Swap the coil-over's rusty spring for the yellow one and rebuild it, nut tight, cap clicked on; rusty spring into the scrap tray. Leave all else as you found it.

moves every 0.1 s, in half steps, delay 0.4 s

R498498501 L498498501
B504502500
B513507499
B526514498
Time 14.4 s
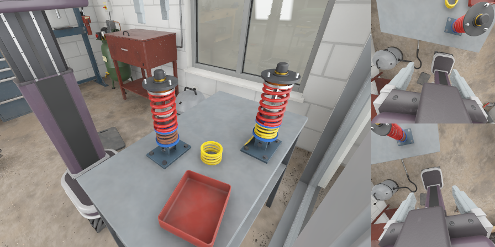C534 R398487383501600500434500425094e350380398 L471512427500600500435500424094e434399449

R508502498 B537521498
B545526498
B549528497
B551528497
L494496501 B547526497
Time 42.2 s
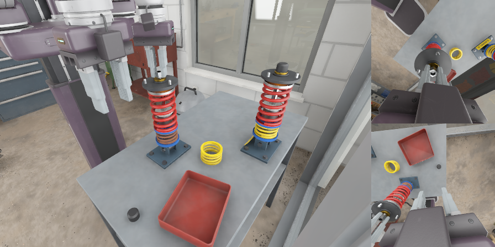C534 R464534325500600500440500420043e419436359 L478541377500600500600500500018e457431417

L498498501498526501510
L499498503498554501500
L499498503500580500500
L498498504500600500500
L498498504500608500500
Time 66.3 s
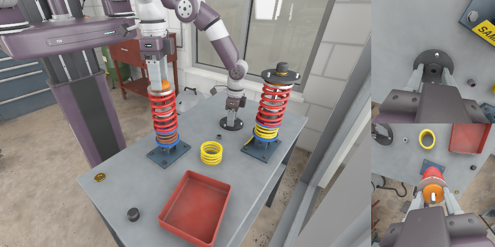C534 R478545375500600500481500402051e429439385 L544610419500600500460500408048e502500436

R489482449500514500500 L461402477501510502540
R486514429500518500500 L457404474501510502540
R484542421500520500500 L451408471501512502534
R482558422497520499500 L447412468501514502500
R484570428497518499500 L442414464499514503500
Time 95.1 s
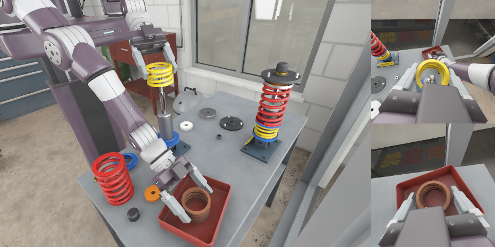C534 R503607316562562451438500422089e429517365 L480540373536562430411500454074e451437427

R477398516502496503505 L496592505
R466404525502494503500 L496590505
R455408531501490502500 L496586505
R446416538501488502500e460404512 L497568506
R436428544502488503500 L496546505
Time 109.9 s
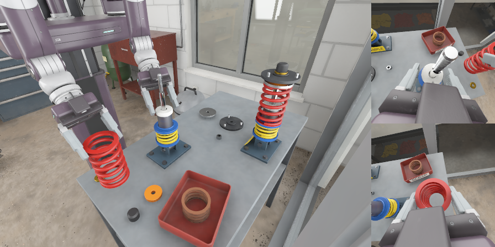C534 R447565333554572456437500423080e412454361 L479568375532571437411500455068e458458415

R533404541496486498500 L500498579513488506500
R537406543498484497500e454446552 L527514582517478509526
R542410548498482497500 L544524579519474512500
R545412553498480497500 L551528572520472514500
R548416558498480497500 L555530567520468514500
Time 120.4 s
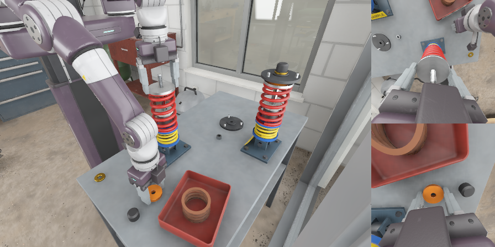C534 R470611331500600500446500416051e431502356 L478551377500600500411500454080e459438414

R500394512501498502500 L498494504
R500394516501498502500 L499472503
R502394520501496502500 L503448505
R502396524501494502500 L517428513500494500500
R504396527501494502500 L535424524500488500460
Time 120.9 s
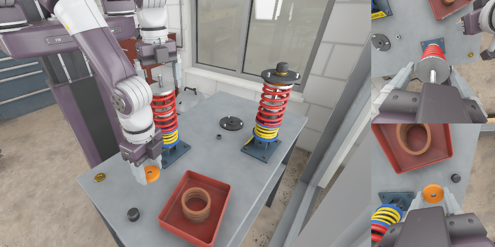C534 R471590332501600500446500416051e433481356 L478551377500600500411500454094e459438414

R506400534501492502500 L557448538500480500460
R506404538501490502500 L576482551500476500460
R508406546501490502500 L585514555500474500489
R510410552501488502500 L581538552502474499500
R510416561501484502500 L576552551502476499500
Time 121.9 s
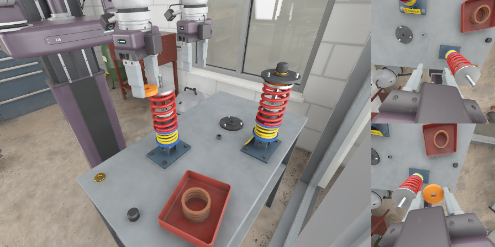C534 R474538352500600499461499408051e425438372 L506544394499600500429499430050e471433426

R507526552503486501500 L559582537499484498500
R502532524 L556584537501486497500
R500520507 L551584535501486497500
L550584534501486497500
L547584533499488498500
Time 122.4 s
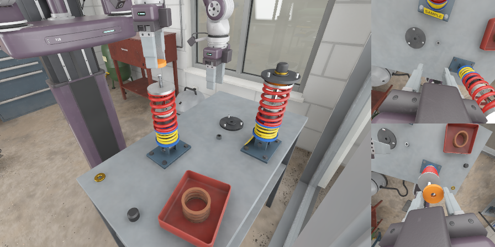C534 R478532374500600499480499402051e424432385 L523564405499600500443499418050e486449428

L546588531499490498500
L542588529501490497500
L535580524501492497500
L518560515
L506538506
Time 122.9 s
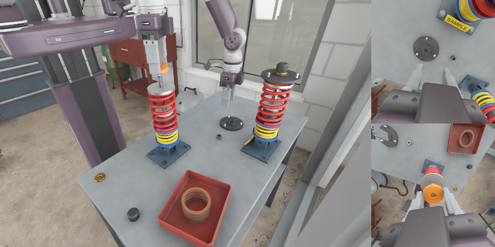C534 R479535376500600500481500402051e426434386 L538588415499600500453499412050e498473433

L500516500498498497500
hold
hold
hold
hold
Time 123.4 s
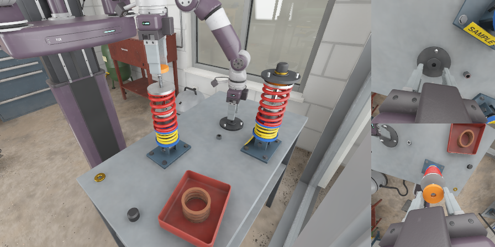C534 R479535376500600500481500402051e426434386 L544604419499600500457500409050e501495437

L497498499
R495500499 L496498498
hold
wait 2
R496506500 L496516500502498499500
R496516500 L495534499502496499500
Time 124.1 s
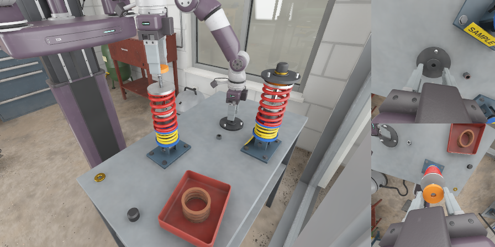C534 R479536375500600500481500402051e426434386 L544605419500600499458499409050e501495437

R496520500 L495536499500496500500
R496516500 L497528499500496500500
R496508500 L497514499
hold
hold
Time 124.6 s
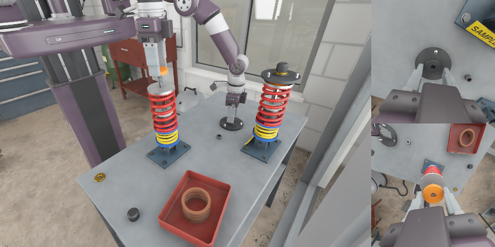C534 R478538375500600500481500402051e427435386 L544610418500600500460500408050e500502437

hold
hold
R497518499 L498498501500500500460
R497536499 L498498501500500500460
R497534499 L497498499500500500460
R497524499
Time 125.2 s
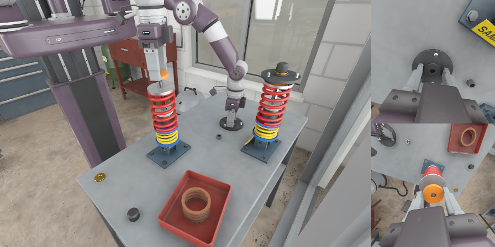C534 R478540376500600500481500402051e427436385 L544613418500600500461500408050e500505437

R496512500
R496504500500498500514 L496494500
L496474500
L494446497
L484420488500504500500
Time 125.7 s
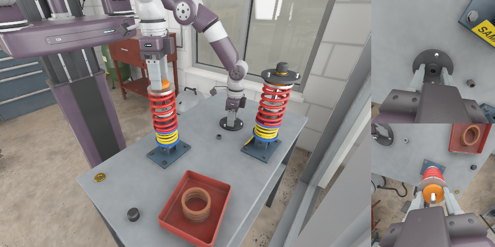C534 R478547375500600500481500402051e430440385 L544613418500600500461500408041e500505437

R496494500 L471402482500506500500
R495476499499502498500 L459398478500508500500
R489460497 L452402473501512502500
R469460486500506500500 L448406470501514502500
R445474474500510500479 L446408467501514502500
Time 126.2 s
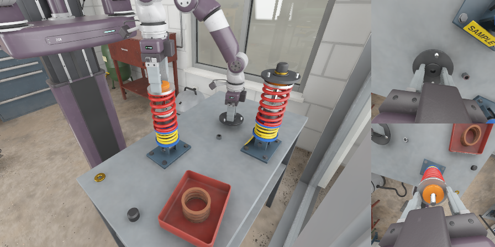C534 R478548375499600500481500402065e430441385 L542603417500600500460500408041e501492435

R428498463500514500500 L442410464501514502500
R418518458500518500500 L439414464501514502500
R415536457500520500500 L437416463499516503500
R420550461500518500500 L437416460499518503500
R426560464498518501500 L436420461501520502500
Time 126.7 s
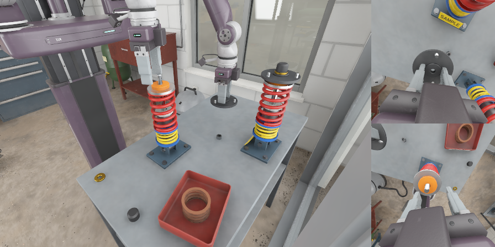C534 R472541372500600500477500403057e424434384 L530577410501600500450500413041e494464430

R430566467498520501500 L433420460500520500500
R435570468500520500500 L430424460500520500500
R439576471500518500500 L429426458501522502500
R444578472498518501500 L428428456501522502500
R445582474498518501500 L427430454499524503500
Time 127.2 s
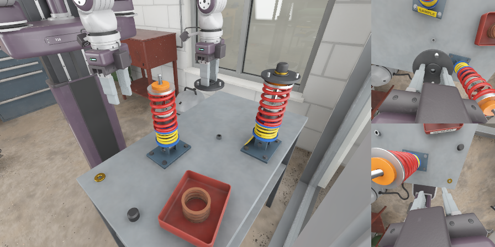C534 R451552361500600500460500408044e418434375 L514555399500600500437500422041e480443427

R449584476497516499500 L423438455499524503500
R455588478499516498500 L419448452500526500500
R461590481499516498500e486588469 L425474455500524500500e471486494
R465592483497514499500 L439502464499520503500
R472588488498510501500 L462522478499512503500
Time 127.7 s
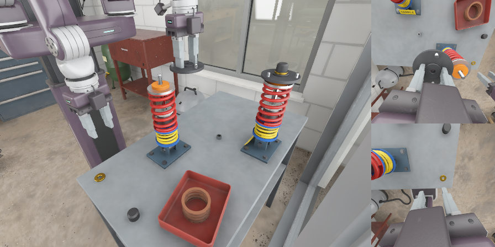C534 R433576352499600501443500418044e419453361 L494534386500600500421500438041e462427425

R483582491500508500500 L483528491500506500500
R492560498 L495520499
R498534501 L498504501
R499516503e470524529 Le502498499
hold
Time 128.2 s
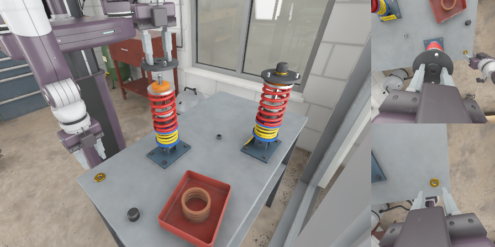C534 R424598347500600501434500425044e417472354 L479532377500600500412500452041e455427421

hold
hold
hold
hold
R501498502
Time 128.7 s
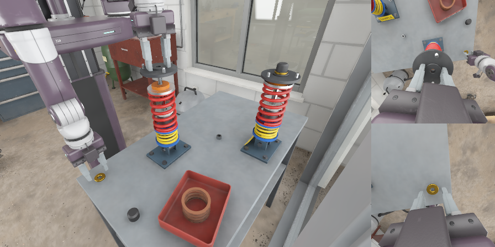C534 R423608347500600501432500426044e413482356 L478535376500600500412500453041e455428420

L499498505
hold
hold
hold
R501512502 L498506501
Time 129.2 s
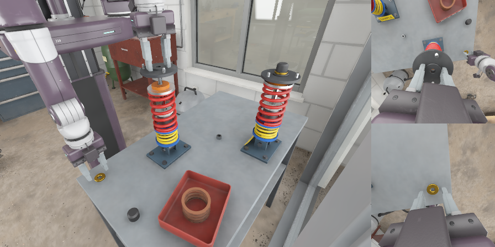C534 R423608347500600501432500426044e414482356 L479535376500600500412500453041e456428420

R501524502 L498516501
R499526503 L499518503
R501520502 L499514503
R499510503 L499510503
hold
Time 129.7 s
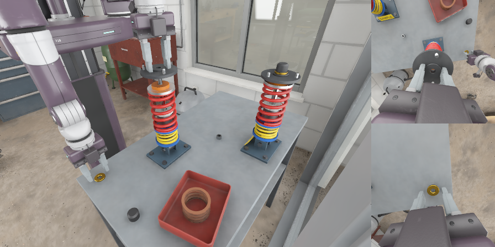C534 R424610347500600501432500426044e414483356 L479537377500600501412500453041e456429420

hold
hold
hold
R499500503500500500460 L499510503
R499500503500500500460 L499522503
R498498501498500501464 L499522503
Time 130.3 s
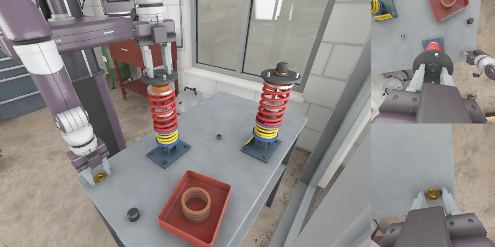C534 R424614347500600501432500426044e414488356 L479540377500600500412500453041e457431418

L498516501
hold
R501498502 L499502503498500501510
L499502503500500500508
hold
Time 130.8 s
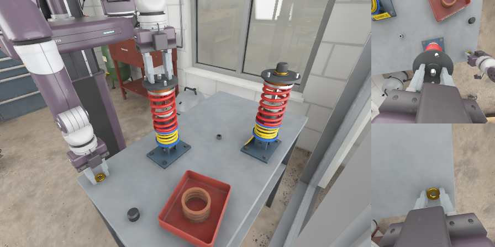C534 R424614347499600500432500426033e414488356 L479544377500600501412500453041e457433416

hold
R498494501
R499474503
R501448502499498498500 L499498503
R506420503 L502478503500498500500
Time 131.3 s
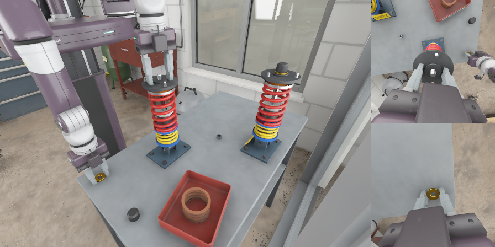C534 R424614347499600500432500426033e414488356 L478545377500600500412500453049e457434416

R508402507501496502500 L505456504500492500500
R515394510501492502500 L518454511498480501500
R520396514503490501500 L536466518500470500500
R529398518503490501500 L549484520500464500500
R536400518501488502500 L553500520500462500487
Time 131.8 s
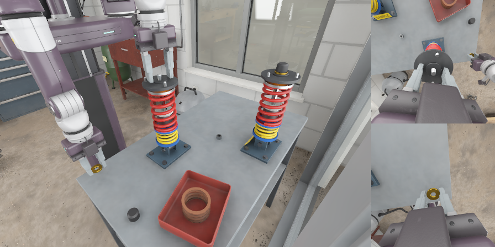C534 R425600347500600499433500425033e414477357 L479542376500600500412500452049e457433417

R541404522501484502500 L553512520500462500500
R547406526501482502500 L552520521500464500500
R551410528500482500500 L549524520499464498500
R555414531502482499500 L549530520501464497500
R561418534503480501500 L548536518501464497500
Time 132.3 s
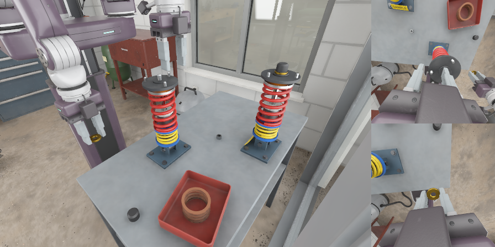C534 R432572351500600499442500419033e412452365 L490537381499600500431500427036e461430421

R567422535501480502500 L547538517499462498500
R571428538500480500500 L545542518500462500500
R573434538502480499500 L543546519500464500500
R578440542503480501500 L542552517499464498500
R583448544502480499500 L540556516499464498500
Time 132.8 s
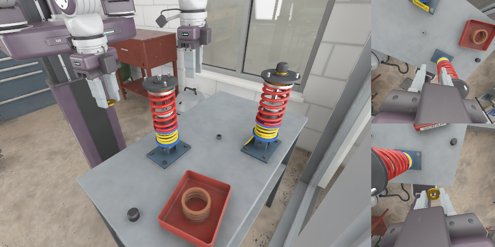C534 R447549359500600499457499410033e411436376 L504545386500600500461500408036e471437422

R583466544502482499500 L536560514501464497500
R574486540500486500500 L533562513501464497500
R551508528499490498500 L530568512499462498500
R524524514501494497500 L528572512499462498500
R507518505 L522576510500464500500
